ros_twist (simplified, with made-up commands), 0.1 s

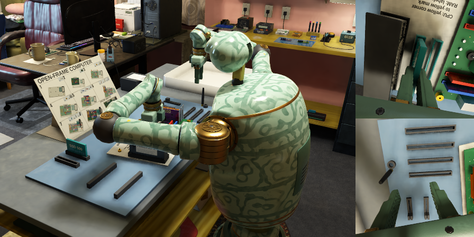R 441 -414 1004, -1 -1 -100, -17 99 -1, 49. L 425 25 907, -1 -2 -100, 17 -99 2, 8. Base. Camera -240 1085 1595, 42 -80 -44, -88 -47 2

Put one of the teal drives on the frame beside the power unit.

right_twist: {linear: {x: 0.000, y: 0.000, z: 0.000}, angular: {x: 0.00, y: 0.00, z: 0.00}}
right_gripper: {position: 0.049}
left_twist: {linear: {x: 0.001, y: 0.001, z: -0.031}, angular: {x: 0.00, y: 0.00, z: 0.00}}
left_gripper: {position: 0.000}
cmd_vel: {linear: {x: 0.000, y: 0.000}, angular: {z: 0.00}}
